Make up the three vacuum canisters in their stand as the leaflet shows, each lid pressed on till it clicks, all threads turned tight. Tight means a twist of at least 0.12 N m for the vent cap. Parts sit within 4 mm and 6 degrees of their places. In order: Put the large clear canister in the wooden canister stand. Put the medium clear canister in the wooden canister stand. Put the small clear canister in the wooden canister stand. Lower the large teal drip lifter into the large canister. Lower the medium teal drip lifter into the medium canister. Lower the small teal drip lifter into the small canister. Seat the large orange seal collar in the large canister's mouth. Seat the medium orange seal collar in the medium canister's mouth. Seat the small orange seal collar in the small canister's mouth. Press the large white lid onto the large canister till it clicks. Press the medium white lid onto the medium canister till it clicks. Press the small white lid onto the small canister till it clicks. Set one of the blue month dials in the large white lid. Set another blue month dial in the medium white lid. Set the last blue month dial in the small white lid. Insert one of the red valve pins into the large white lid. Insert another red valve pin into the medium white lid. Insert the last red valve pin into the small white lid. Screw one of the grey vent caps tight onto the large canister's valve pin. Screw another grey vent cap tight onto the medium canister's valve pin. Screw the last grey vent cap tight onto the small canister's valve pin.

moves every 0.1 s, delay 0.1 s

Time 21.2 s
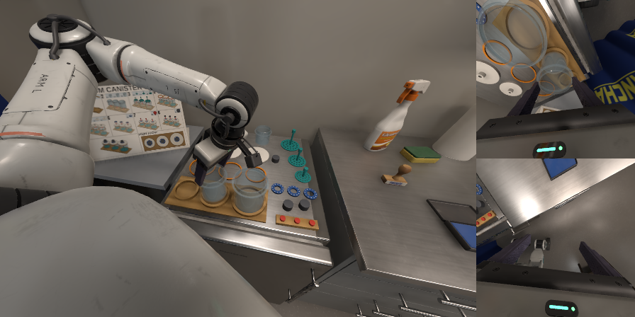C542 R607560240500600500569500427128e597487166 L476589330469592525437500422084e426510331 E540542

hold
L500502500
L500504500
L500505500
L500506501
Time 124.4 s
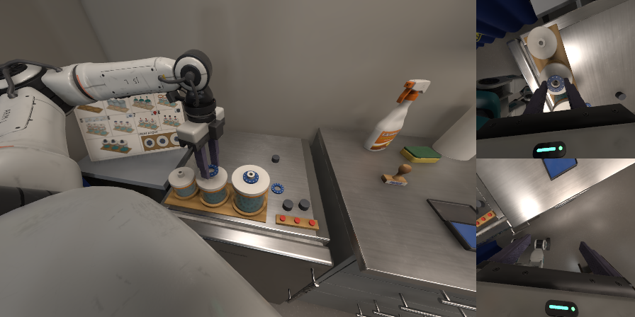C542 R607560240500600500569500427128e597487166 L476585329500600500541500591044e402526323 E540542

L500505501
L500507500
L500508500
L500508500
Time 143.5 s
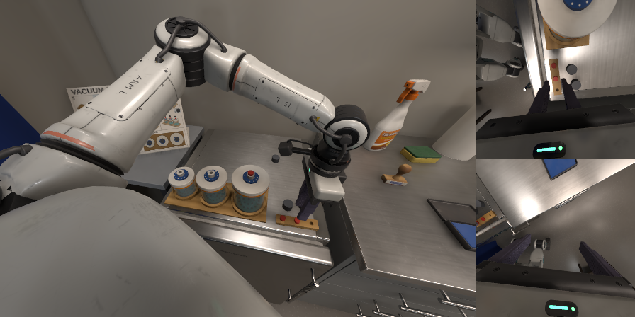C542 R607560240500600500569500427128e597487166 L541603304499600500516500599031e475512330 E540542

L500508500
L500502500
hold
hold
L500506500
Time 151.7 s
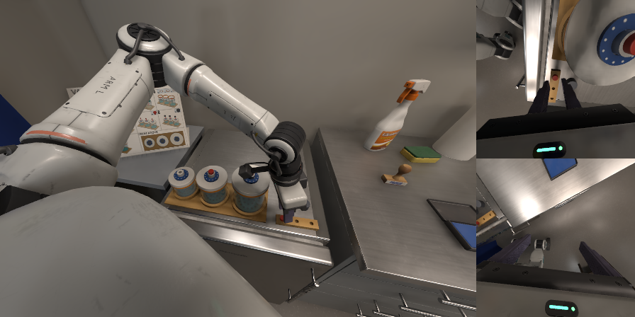C542 R607560240500600500569500427128e597487166 L532607306521598502490500599031e455513335 E540542

L500513501
L500512500
L500508500
L500504500
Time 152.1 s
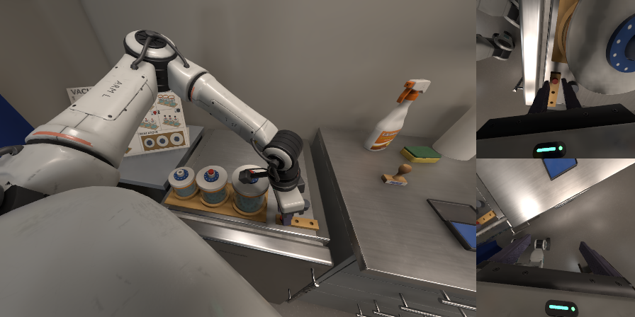C542 R607560240500600500569500427128e597487166 L532612306521598502490500599031e456516335 E540542

hold
hold
L500500500500500500478
hold
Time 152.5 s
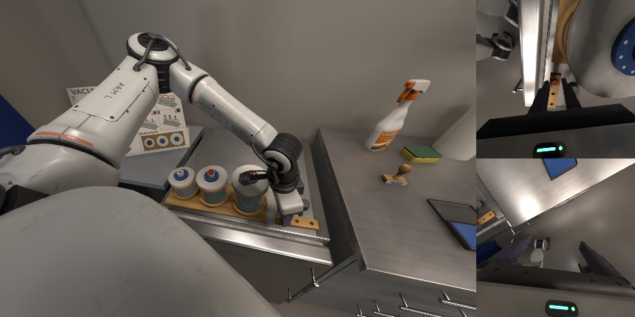C542 R607560240500600500569500427128e597487166 L532613306521598502490500599031e457516335 E540542

hold
hold
L500498500
L500488500
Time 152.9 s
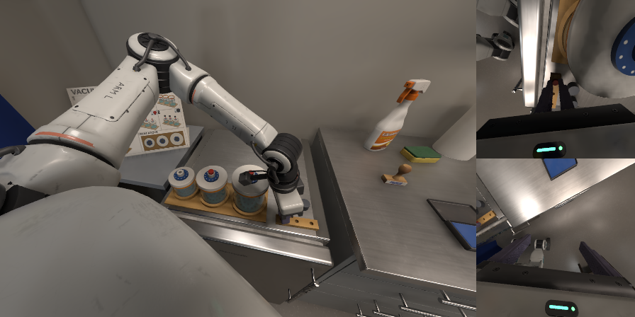C542 R607560240500600500569500427128e597487166 L532613306521598502490500599015e457516335 E540542

L499476500500500500494
L497464501500502500500e487481495
L495456502500503500500
L491452503500503500500
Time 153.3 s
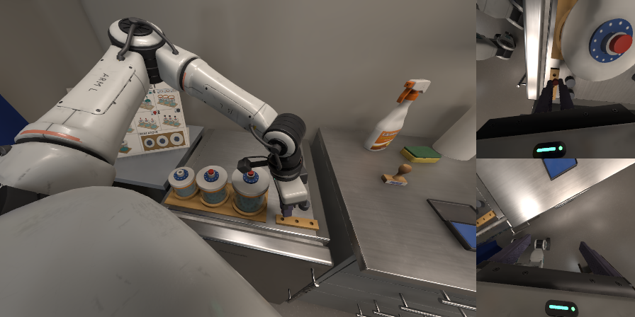C542 R607560240500600500569500427128e597487166 L531601307521598502491500600015e453511334 E540542

L485453505500503501500
L479456507500503501500
L473460509500503501500
L467466511500503501500e459498492
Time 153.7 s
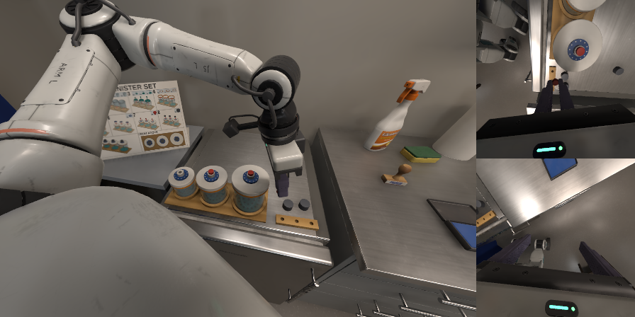C542 R607560240500600500569500427128e597487166 L522578310521598501496500600015e436505331 E540542

L463471513500503501500e456503491
L458477515500503501500e455513491
L455484516500503501500e455520490
L454490516500503501500e456524488
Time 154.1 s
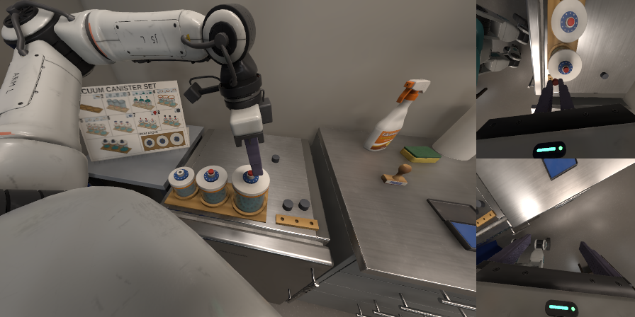C542 R607560240500600500569500427128e597487166 L506568315522598500501500600015e420508328 E540542

L453495517500503501500e459527485
L452500517500503501500
L452505517500503502500
L452509517500503502500
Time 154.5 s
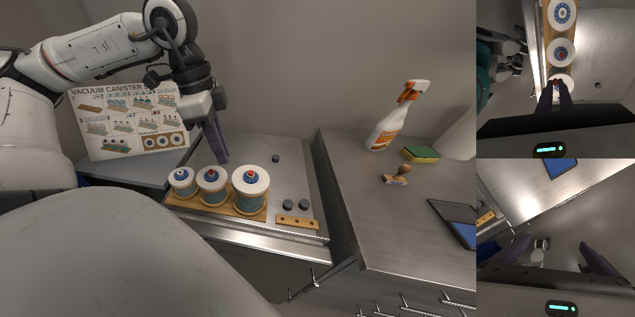C542 R607560240500600500569500427128e597487166 L486566322522597499506500600015e401521321 E540542

L453512517500503501500
L454517516500503501500
L455521516501503502500
L459526515501503502500
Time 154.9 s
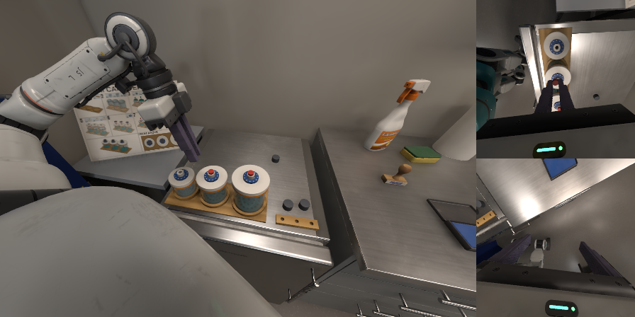C542 R607559240500600500569500427128e597487166 L465572329522597497511500599015e388538311 E540542

L464530513500503501500
L474530509500502501500
L485525505
L494515502
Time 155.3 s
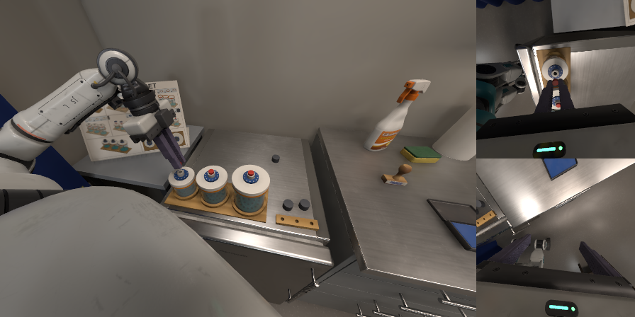C542 R607559240500600500569500427128e597487166 L452584334522598496515500599015e382551300 E540542

L499505501500501501500
hold
L500500500500500500500
hold
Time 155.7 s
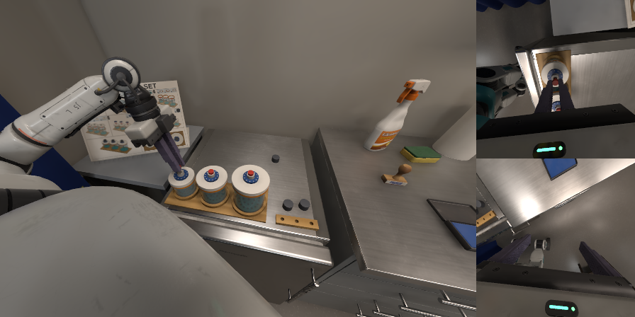C542 R607560240500600500569500427128e597487166 L451587334520598496516500599015e381551298 E540542

hold
L500501500
L500503500
L500506500
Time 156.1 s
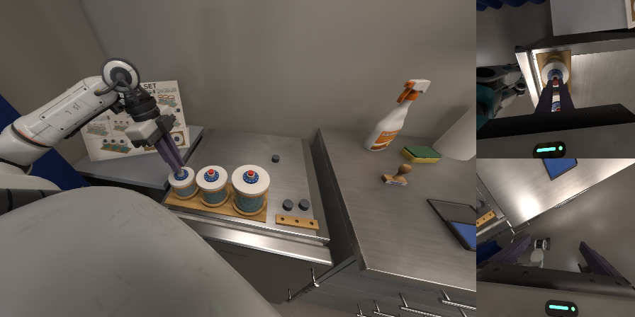C542 R607560240500600500569500427128e597487166 L451587334521598497516500599015e381552298 E540542

L500508500
L500508500
L500509500
hold
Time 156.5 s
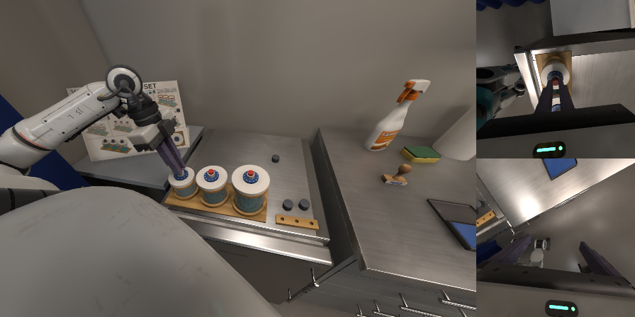C542 R607560240500600500569500427128e597487166 L451590334521598497516500599015e380552297 E540542

hold
L500501500500500500513
hold
hold
hold
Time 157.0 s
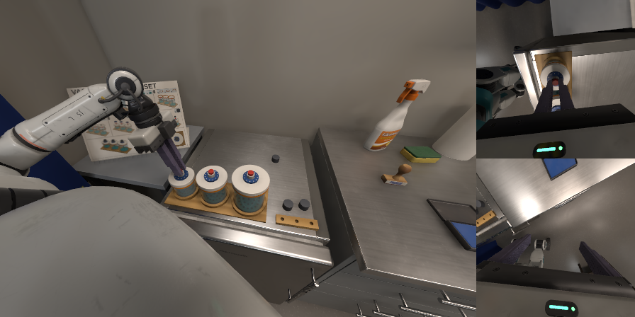C542 R607560240500600500569500427128e597487166 L451591334521598497516500599028e380552296 E540542

L501498500500499500500
L502488500500496500500
L506476500500491501520
L520471498500482502500
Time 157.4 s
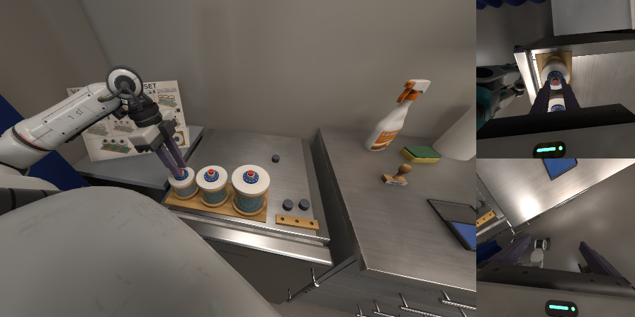C542 R607560240500600500569500427128e597487166 L452589334521598497513500599028e380552297 E540542

L534471496500474502500
L543476495500470502500
L547483494499468502500
L549488493498468502500
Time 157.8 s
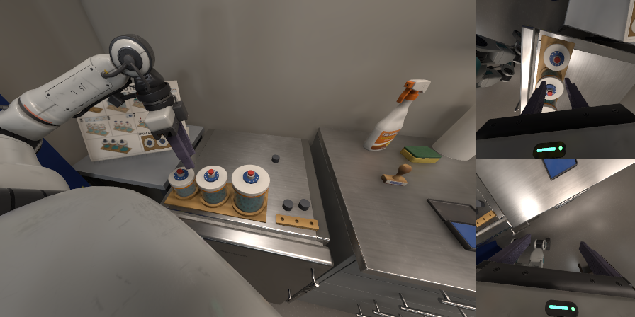C542 R607560240500600500569500427128e597487166 L467576333516599505471499596048e391535314 E540542

L550491494499468501500
L550495493499468501500e549459529
L551497493498469501500e553460524
L551499493498469501500e556465519
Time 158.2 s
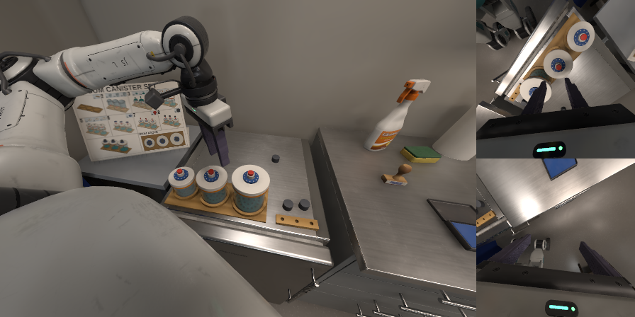C542 R607560240500600500569500427128e597487166 L487573330510599509434499575048e406521325 E540542

L551502492498468500500e558471513
L551505492498468500500
L550508493498468500500
L550511493498468499500
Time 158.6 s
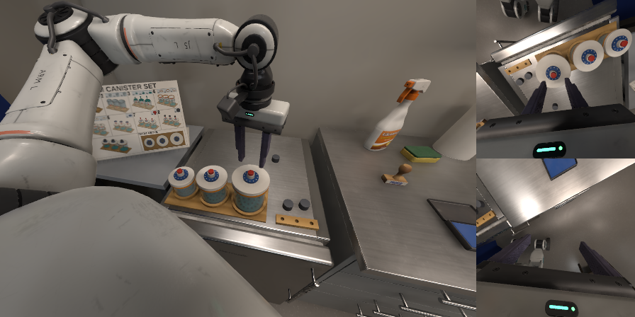C542 R607559240500600500569500427128e597487166 L509573326503600509407499536048e433507331 E540542

L549514493498469499500
L548518493498469499500
L547523493497468498500
L543529494498468498500e544507493
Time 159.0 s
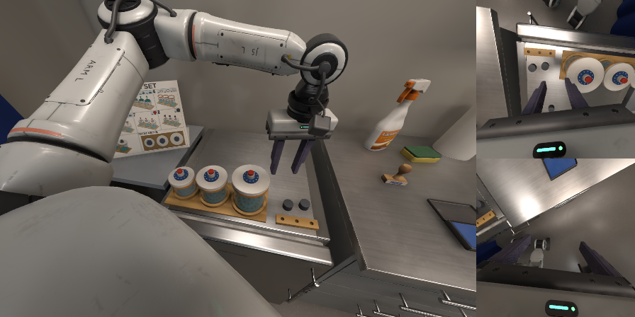C542 R607559240500600500569500427128e597487166 L531580322498600506401499489048e458504331 E540542

L538534496498468498500
L531540497498468498500
L523544498498470498500
L514539500499475498500
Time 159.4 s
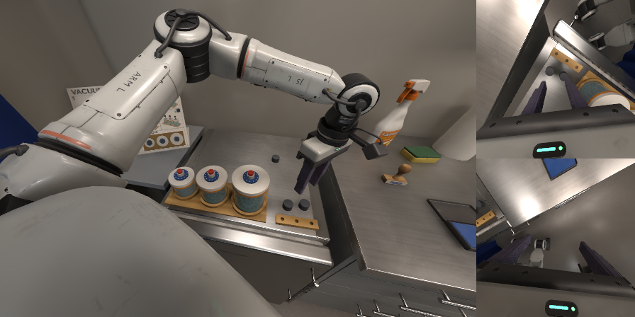C542 R607560240500600500569500427128e597487166 L549597319498600501421499439048e479512328 E540542

L507530501500481498500
L503517501500489498500
hold
hold
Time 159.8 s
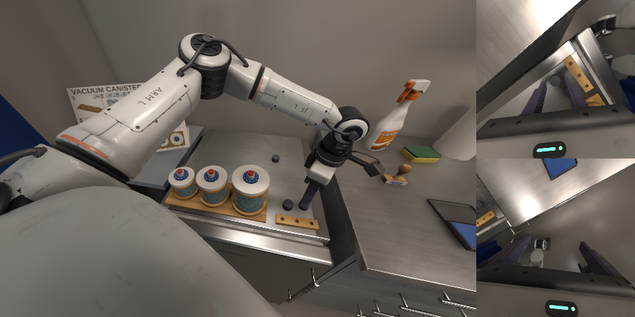C542 R607559240500600500569500427128e597487166 L552608318499600500437499422048e482516328 E540542

hold
L499507501
L499515501
L499518500
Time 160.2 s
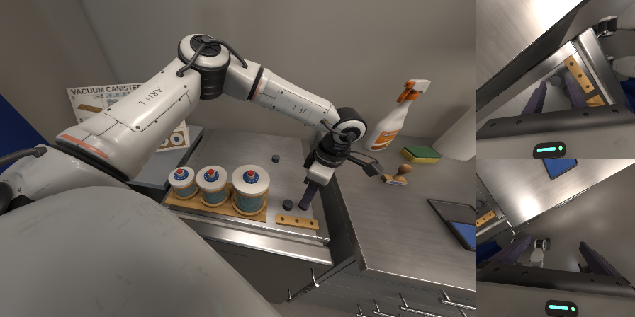C542 R607559240500600500569500427128e597487166 L552609319500600500437500422048e481517328 E540542

L500516500
L500510500
L500505500
hold
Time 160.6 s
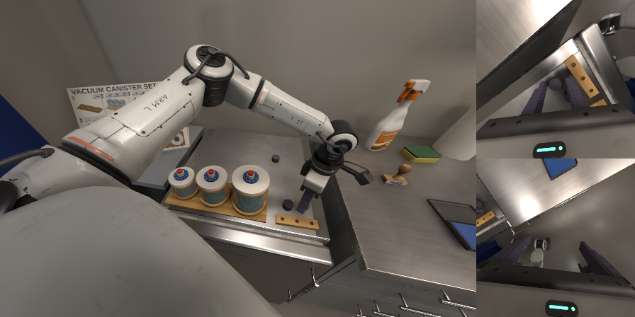C542 R607559240500600500569500427128e597487166 L551616319500600500437500422048e483520328 E540542

hold
L500499501500500500476
hold
hold
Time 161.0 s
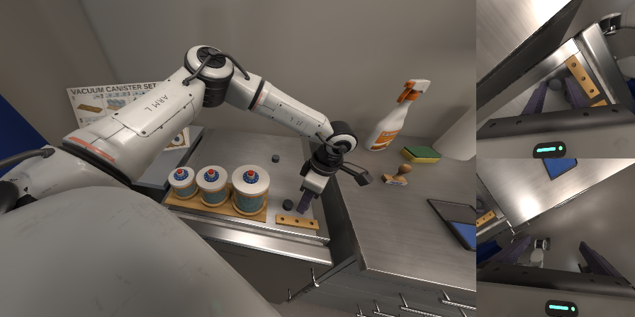C542 R607559240500600500569500427128e597487166 L551616319500600500437500422048e483520328 E540542

hold
hold
hold
L500498500
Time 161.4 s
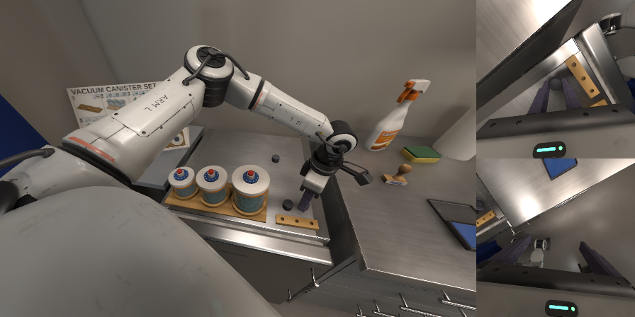C542 R607559240500600500569500427128e597487166 L551616319500600500437500422032e483520328 E540542

L500488500
L498476500
L493463500500500500490
L487454500
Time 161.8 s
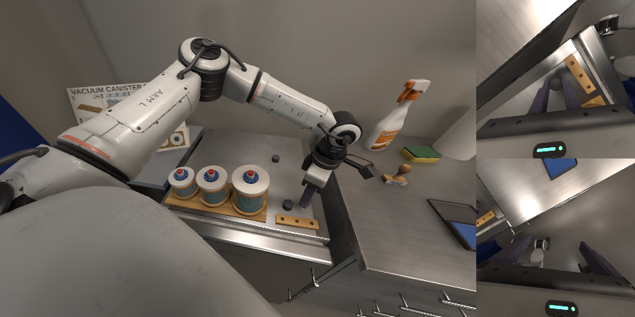C542 R607560240500600500569500427128e597487166 L551608319500600500437500422032e481517328 E540542

L479452502
L472455503
L465460503e463477501
L460465503
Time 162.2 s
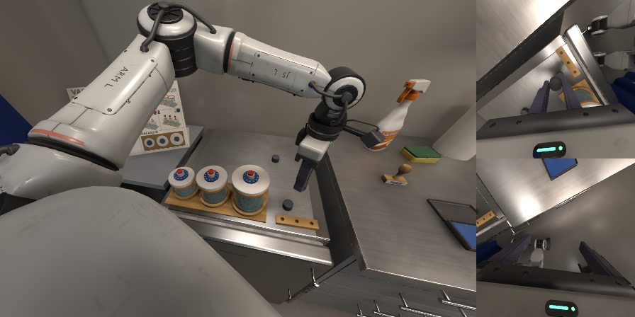C542 R607560240500600500569500427128e597487166 L541588320501600500437501422032e469507330 E540542

L456470504
L453475504
L450483504
L451491505
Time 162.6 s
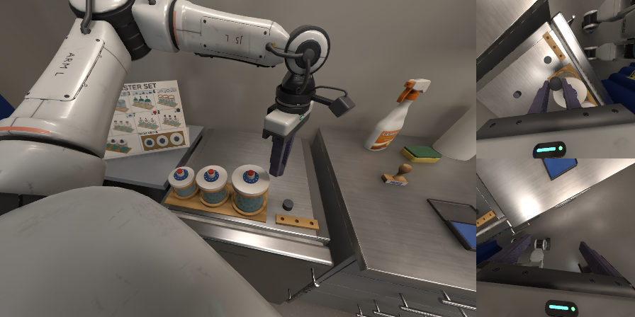C542 R607559240500600500569500427128e597487166 L521575322501600500437501422032e449500330 E540542

L462502504
L475511502
L488510501
L496504501
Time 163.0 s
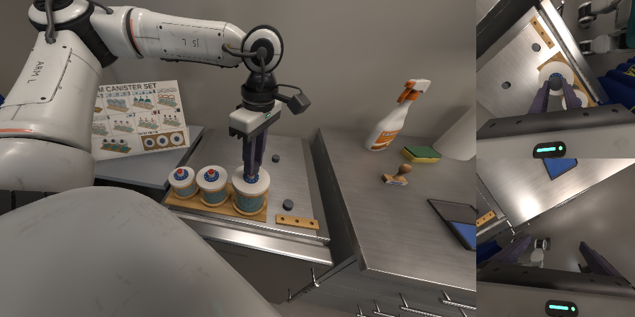C542 R607559240500600500569500427128e597487166 L506576323500600500437500422032e432504330 E540542

hold
hold
L500502500
L499503501
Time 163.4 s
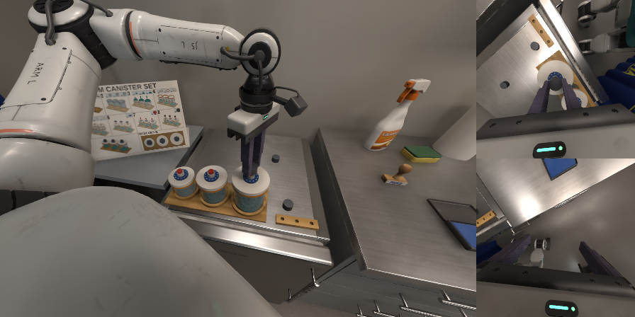C542 R607559240500600500569500427128e597487166 L506577323500600500437500422032e431504330 E540542

L499506501
L499508500
L500508500
L500508500
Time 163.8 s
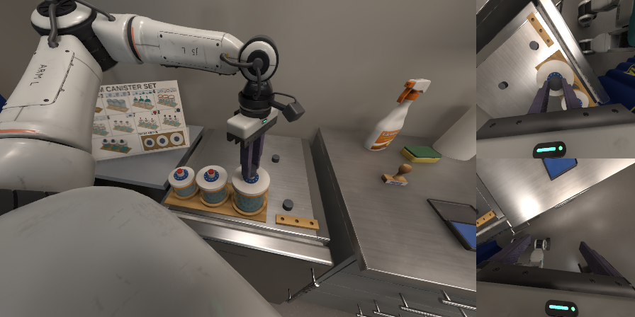C542 R607559240500600500569500427128e597487166 L505579323500600500437500422032e431505330 E540542

hold
L500505500
hold
hold
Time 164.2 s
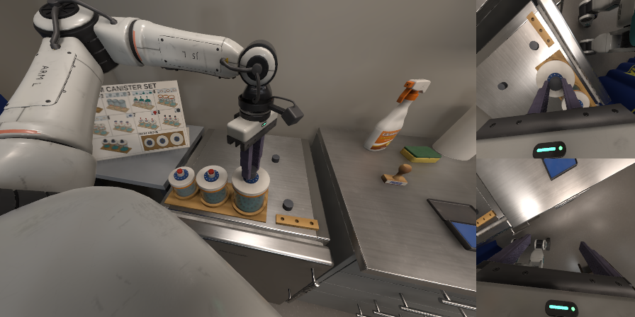C542 R607559240500600500569500427128e597487166 L506581323500600500437500422032e431506331 E540542

L499502500500522500500e500501501
L500503500500544500500
L500503500500551500500
L500503500500551500500
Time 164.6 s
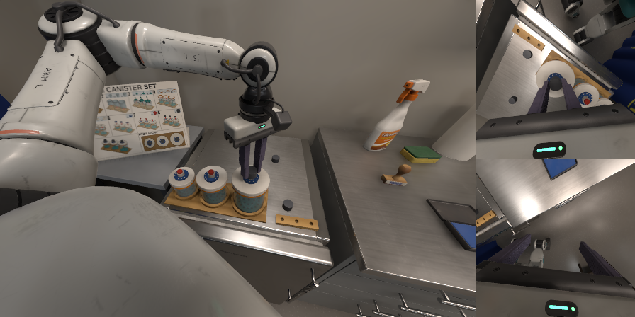C542 R607560240500600500569500427128e597487166 L506581324500600500411500455032e431507331 E540542

L500503500500551500500e500506502
L500503500500552500500
L500503500500552500500
L500503500500552500500e500505502
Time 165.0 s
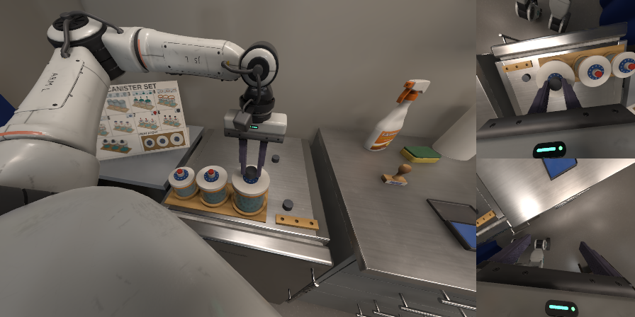C542 R607560240500600500569500427128e597487166 L506581324500600500408500540032e432511333 E540542

L500503500500552500500
L500503500500552500500
L500503500500551500500
L500503499500551500500e500505501
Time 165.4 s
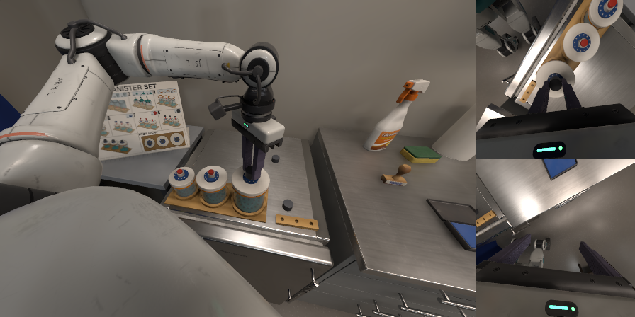C542 R607560240500600500569500427128e597487166 L506581323500600500455500589032e432513333 E540542

L499503499500552500500
L499503499500552500500
L499503500500552500500e500506502
L499503500500552500500
